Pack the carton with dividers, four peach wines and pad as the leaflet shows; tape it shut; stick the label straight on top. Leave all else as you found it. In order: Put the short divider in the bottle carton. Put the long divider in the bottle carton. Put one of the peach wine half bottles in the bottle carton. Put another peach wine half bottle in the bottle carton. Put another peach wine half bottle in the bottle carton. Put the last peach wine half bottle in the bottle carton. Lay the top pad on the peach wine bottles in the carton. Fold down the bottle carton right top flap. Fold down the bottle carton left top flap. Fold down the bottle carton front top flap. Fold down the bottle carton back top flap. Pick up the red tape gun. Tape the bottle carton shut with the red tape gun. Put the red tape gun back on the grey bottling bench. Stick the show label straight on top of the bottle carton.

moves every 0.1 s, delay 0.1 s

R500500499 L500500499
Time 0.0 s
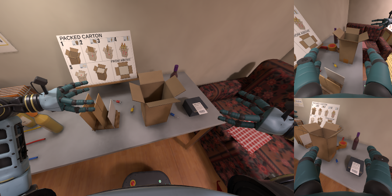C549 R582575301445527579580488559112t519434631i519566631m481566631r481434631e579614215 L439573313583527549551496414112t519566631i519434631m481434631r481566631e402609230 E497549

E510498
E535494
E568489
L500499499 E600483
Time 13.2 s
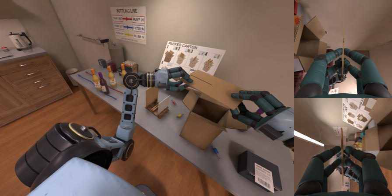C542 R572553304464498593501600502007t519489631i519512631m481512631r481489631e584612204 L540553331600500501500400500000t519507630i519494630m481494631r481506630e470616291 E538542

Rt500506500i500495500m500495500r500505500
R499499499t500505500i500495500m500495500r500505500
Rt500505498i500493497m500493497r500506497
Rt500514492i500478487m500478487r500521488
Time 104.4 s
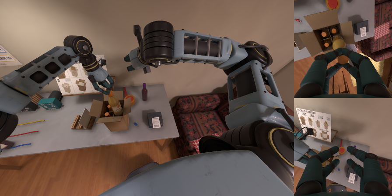C552 R488559341468564570591500542018t518483631i519517631m481517631r481483631e579543316 L450593332517598497597483484000t519503630i519494632m481495630r481504630e407549265 E477552

hold
hold
L502499494
L503501491500499500500
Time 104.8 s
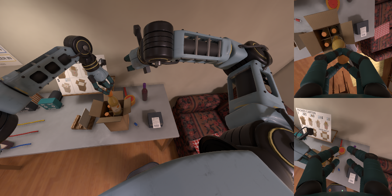C552 R488559341468564570591501542018t518483631i519517631m481517631r481483631e579543316 L450593332517598497597483484000t519503630i519494632m481495630r481504630e407549265 E477552

L504503488
L504504487
L504508489
L503512493
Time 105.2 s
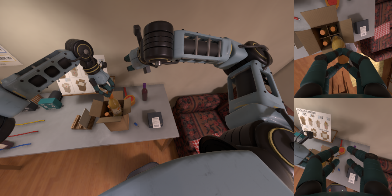C552 R488559341468564570591501542018t518483631i519517631m481517631r481483631e579543316 L451596329517599498597483485000t519503630i519494632m481495630r481504630e405551263 E477552

L501516496
L500519498500499500500
L499525499500498500500
L499532499500497500500
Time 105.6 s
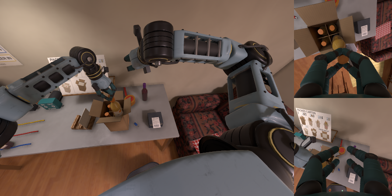C552 R488559341468564570591501542018t518483631i519517631m481517631r481483631e579543316 L451603328517598497597483486000t519503630i519494632m481495630r481504630e404554263 E477552

L498539499500496500500
L498545499501496500500
L498549499501496500500
L499552499501496500500
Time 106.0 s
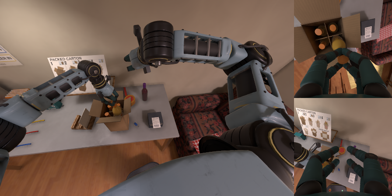C552 R488559341468564570591500542018t518483631i519517631m481517631r481483631e579543316 L451619329517598498598483490000t519503630i519494632m481495630r481504630e405561262 E477552

L499553498500496500500
L500552498
L499546498501498501500
L500538498501498500500
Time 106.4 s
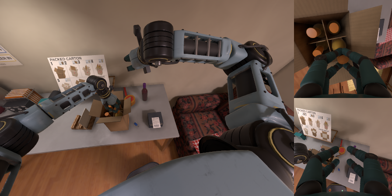C552 R488559341468564570591500542018t518483631i519517631m481517631r481483631e579543316 L451638329517598498598483494000t519503630i519494632m481495630r481504630e408569262 E477552

L499528498
L500521498501499500500
L500515498
L500511498
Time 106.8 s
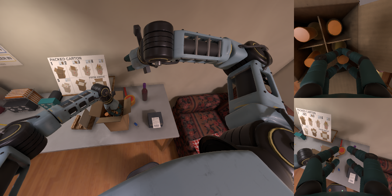C552 R488559341468564570591500542018t518483631i519517631m481517631r481483631e579543316 L451647329517598499598483495000t519503630i519494632m481495630r481504630e410573262 E477552

L500506498
hold
hold
R500499499
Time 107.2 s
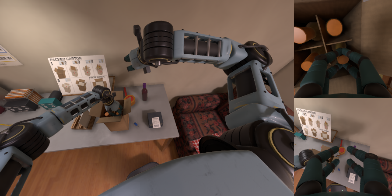C552 R488559341468564570591500542018t518483631i519517631m481517631r481483631e579543316 L451649329517599499598483495000t519503630i519494632m481495630r481504630e410574262 E477552

hold
R500498499 L500502499i500538469m500534473r500466473
R500492498 Lt499484489i500529479m500525482r500475482
R499484498 Lt500500497i500508493m500505495r500495495
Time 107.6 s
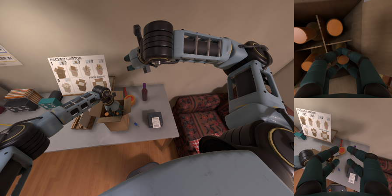C552 R488559341468564570591501542018t518483631i519517631m481517631r481483631e579543316 L450649329517599499598483495000t519503630i519494632m481495630r481505630e410574262 E477552

R499472498 Lt500513501i500491499m500490501r500511501
R499463498 Lt499513502i500489501m500488502r500512502
R499457498 Li500489501r500510502
R499456498501499500500 L500498498i500491501m500490502r500506501
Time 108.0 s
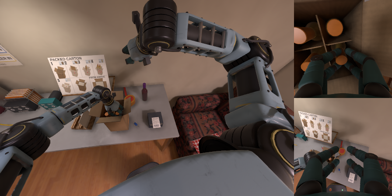C552 R488547341468564569591501542018t518483631i519517631m481517631r481483631e576538316 L451650329517599499598483495013t518515631i519486631m481487630r481514631e411574262 E477552

R499463497 L500491498t500502500m500492501
R499473497 L500482498i500498500m500498500
R499485497 L500469498i500501500m500501500
R500493498500500500500 L499459498i500502500
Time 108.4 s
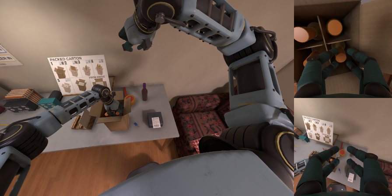C552 R488537341467564570590500543018t518483631i519517631m481517631r481483631e574534316 L450645329517599499598483495020t518517631i519481631m481481631r481517631e409572262 E477552

L493449499502500500500
L484444498504500501500
L470446497507499501500
L457451496510499502500
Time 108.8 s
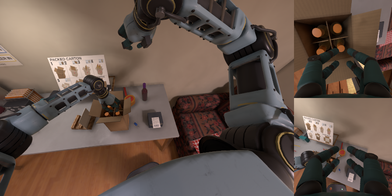C552 R488537341467564569590500543018t518483631i519517631m481517631r481483631e573534316 L446627329516599504599484495018t518517631i519483631m481483631r481517631e401564259 E477552

L448456496512498502500
L444458496513498502500
L444459496513498502500
L445458497514499503500
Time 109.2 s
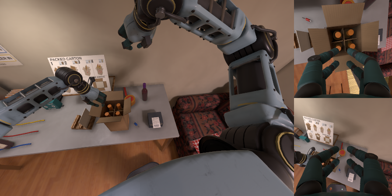C552 R488537341467564569590500543018t518483631i519517631m481517631r481483631e574534316 L428612329514597520599487495018t518517631i519483631m481483631r481517631e389558248 E477552

L447458497514499503500
L448457497515499503500
L449457496515498503500
L449456497516498503500e485487466
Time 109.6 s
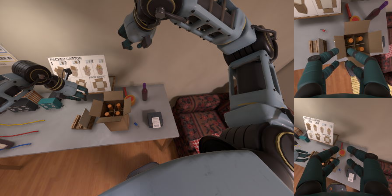C552 R488537341467564569590500543018t518483631i519517631m481517631r481483631e574534316 L409597329510592537599491494018t518517631i519483631m481483631r481517631e381554235 E477552

L449455497516498503500
L449455497516498503500
L450455497516498503500
L451456497516498503500
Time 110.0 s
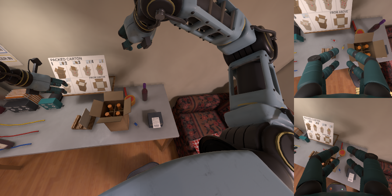C551 R488537341467564570590500543018t518483631i519517631m481517631r481483631e574534316 L391582329506584554600496495018t518517631i519483631m481483631r481517631e377551224 E477552

L455458497516498503500
L459462497514498503500
L469470497511499502500
L478478498508499502500
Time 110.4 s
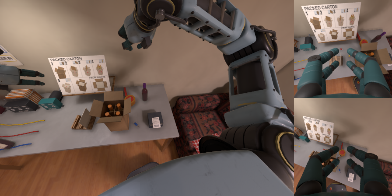C551 R488537341467564569590500543018t518483631i519517631m481517631r481483631e574534317 L376569328503574568600499497018t518517631i519483631m481483631r481517631e376549217 E477552

L488487499
hold
hold
hold
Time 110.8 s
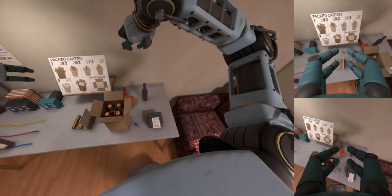C551 R488537341467564570590500543018t518483631i519517631m481517631r481483631e574534316 L373565328502571570600500497018t518517631i519483631m481483631r481517631e376549216 E477552

hold
hold
hold
R502500500 L502500499
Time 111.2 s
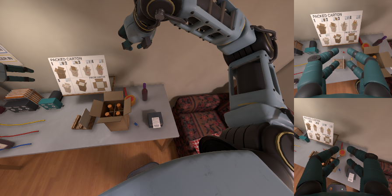C551 R488537341467564570590500543018t518483631i519517631m481517631r481483631e574534316 L373565328502571570600500497018t518517631i519483631m481483631r481517631e376549216 E477552

R503500500 L503500500
hold
L503499500
hold
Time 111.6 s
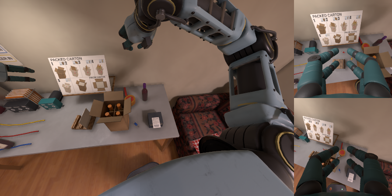C551 R488537341467564570590500543018t518483631i519517631m481517631r481483631e574534316 L373566328502571570600500498018t518517631i519483631m481483631r481517631e376549216 E477552

hold
hold
R501500499 L501500499
R501503499e500501499 L501503499e500502501
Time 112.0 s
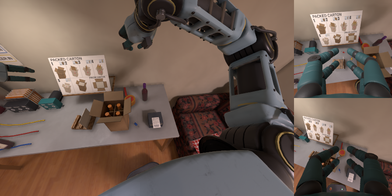C551 R488537341467564570590500543018t518483631i519517631m481517631r481483631e574534316 L373566329502571570600500497018t518517631i519483631m481483631r481517631e376549216 E477552

R501507499e500506499 L501507499e500507501
R502512499e500512500 L501511499e500512501
R502516499e499517500 L502516499e500517501
R501521499e499522500 L502521499e500522501
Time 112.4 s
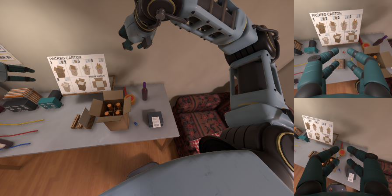C551 R488538341467564570590500543018t518483631i519517631m481517631r481483631e575534316 L373566329502571570600500497018t518517631i519483631m481483631r481517631e376549216 E477552

R501526499e499526500 L502526499e500527501
R501529499e499529501 L501529499e500529501
R501530499e500528501 L501530499e500527500
R501527499e500525500 L501526499e500524500
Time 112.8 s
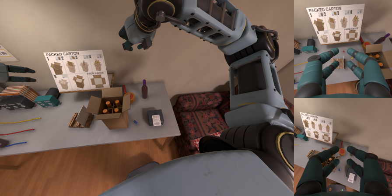C551 R488539341467564570590500543018t518483631i519517631m481517631r481483631e575534316 L373567329502571570600500497018t518517631i519483631m481483631r481517631e376549216 E477552

R502526499e500525500 L501524499e500525501
R502524499e499524500 L501522499e500524501
R502523499e499524500 L501523499e500524502
R501523499e499524500 L501523499e500524501
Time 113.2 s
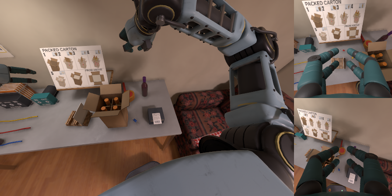C551 R488539341467564570590500543018t518483631i519517631m481517631r481483631e575535316 L373567329502571570600500497018t518517631i519483631m481483631r481517631e376549216 E477552

R501525499e499526500 L501525499e500526501
R501526499e499527501 L502526499e500528501
R501524499e499525501 L502524499e500525501
R501521499e499522500 L502521499e500522501
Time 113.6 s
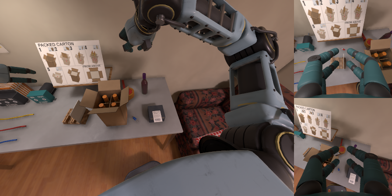C551 R488539341467564570590500543018t518483631i519517631m481517631r481483631e575535316 L373568329502571570600500497018t518517631i519483631m481483631r481517631e376550216 E477552

R502523499e499524500 L501522499e500523501
R502524499e499525500 L501523499e500525501
R502525499e499525500 L501524499e500526501
R501524499e499524500 L501524499e500525501
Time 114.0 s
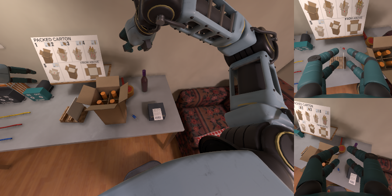C551 R488539341467564570590500543018t518483631i519517631m481517631r481483631e575535316 L373568329502571570600500497018t518517631i519483631m481483631r481517631e376549216 E477552

R501524499e499524500 L501523499e500525501
R501524499e499525500 L501523499e500525501
R501525499e499526500 L501524499e500526501
R501526499e499527500 L501526499e500527501
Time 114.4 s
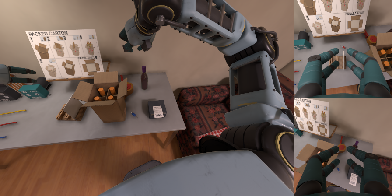C551 R488539341467564570590500543018t518483631i519517631m481517631r481483631e575534316 L373567328502571570600500497018t518517631i519483631m481483631r481517631e376549216 E477552

R501527499e499528501 L501527499e500528501
R501524499e499525501 L501524499e500525501
R501521499e499522500 L502521499e500522502
R502523499e499523500 L502522500e500523501
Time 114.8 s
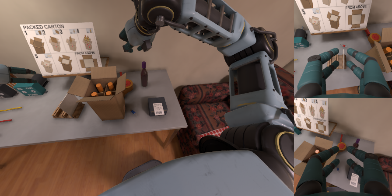C551 R488539341467564570590500543018t518483631i519517631m481517631r481483631e575535316 L373568328502571570600500497018t518517631i519483631m481483631r481517631e376550216 E477552

R502521499e499523500 L501521499e500523502
R502522499e499524500 L501522499e500524501
R501523499e499524500 L501523499e500525501
R501525499e499525500 L501525499e500525501
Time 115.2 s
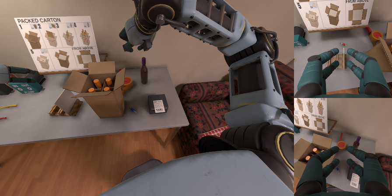C551 R488539341467564570590500543018t518483631i519517631m481517631r481483631e575534316 L373567328502571570600500497018t518517631i519483631m481483631r481517631e376549216 E477552

R501525499e499525500 L501524499e500525501
R501525499e499526500 L501524500e500525501
R501526499e499527500 L501525499e500527502
R501525499e498527500 L501525499e500528502
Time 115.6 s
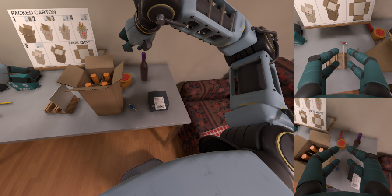C551 R488539341467564570590500543018t518483631i519517631m481517631r481483631e575534316 L373567329502571570600500497018t518517631i519483631m481483631r481517631e376549216 E477552

R501522499e498526500 L501522499e500528502
R501518499e498522500 L501518500e500523502
R501513499e498516500 L501513500e500517502
R501508499e499509500 L501508499e499510501
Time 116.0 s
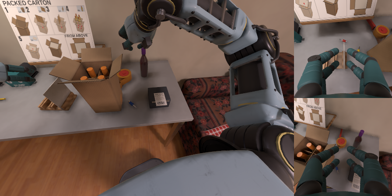C552 R488537341467564569590500543018t518483631i519517631m481517631r481483631e574533316 L373565329502571570600500497018t518517631i519483631m481483631r481517631e376549216 E477552

Re499506501
hold
hold
hold
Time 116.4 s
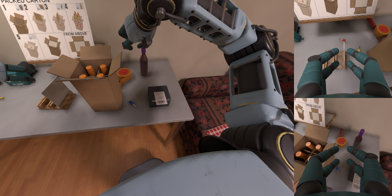C551 R488537341467564569590500543018t518483631i519517631m481517631r481483631e574534316 L373565329502571570600500497018t518517631i519483631m481483631r481517631e376549216 E477552

L501506499
L501514497
L501524495501500500500
L500529494501501500500
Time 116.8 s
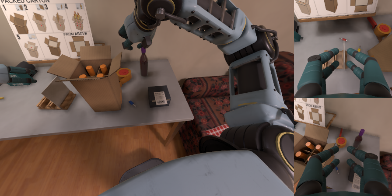C551 R488537341467564569590500543018t518483631i519517631m481517631r481483631e574534316 L373569328502571571600500498018t518517631i519483631m481483631r481517631e375550215 E477552

L500527494
L500520496
R502500500 L500512497
L501506498
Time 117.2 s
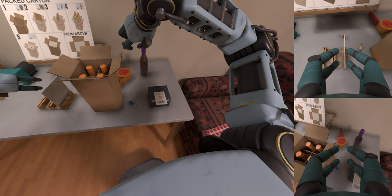C551 R488537341467564569590500543018t518483631i519517631m481517631r481483631e574534317 L373577327502570571600500497018t518517631i519483631m481483631r481517631e375552212 E477552

hold
hold
hold
L504506503500499500500
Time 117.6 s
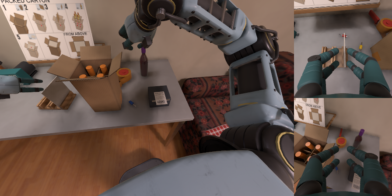C551 R488537341467564570590500543018t518483631i519517631m481517631r481483631e574534316 L373578326502571571600500497018t518517631i519483631m481483631r481517631e375552212 E477552

L506514507
L507520512500498499500
L506523516
L504523518
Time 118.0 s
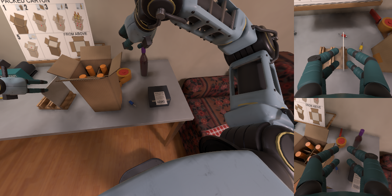C551 R488537341467564570590500543018t518483631i519517631m481517631r481483631e574534316 L374584330502571571600499498018t518517631i519483631m481483631r481517631e376554215 E477552

L503521519t500495500i500505500m500505500r500495500
L502518518
L501515515500500501500i500505500m500505500r500495500
L501509509t500495500i500505500m500506500r500495500
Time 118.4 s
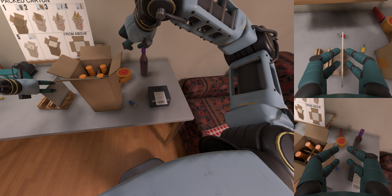C551 R488537341467564570590500543018t518483631i519517631m481517631r481483631e574534316 L375591337502571571600499499010t518513631i519487631m481487631r481513631e377556221 E477552

L501504504t500495500i500505500m500505500r500495500
Lt500495500i500505500m500506500r500495500
Lt500495500i500505500m500506500r500495500
Lt501500500i500503500m500501500r500495500
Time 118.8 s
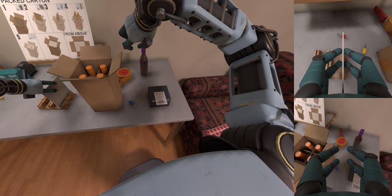C551 R488537341467564570590500543018t518483631i519517631m481517631r481483631e574534316 L375592338501571571600500498000t518508631i519491631m481492632r481508632e377557222 E477552

Lt500491495i500515492m500516492r500485492
Lt500481488i500529481m500530480r500471481
Lt500474483i500537471m500538469r500463470
Lm500537470
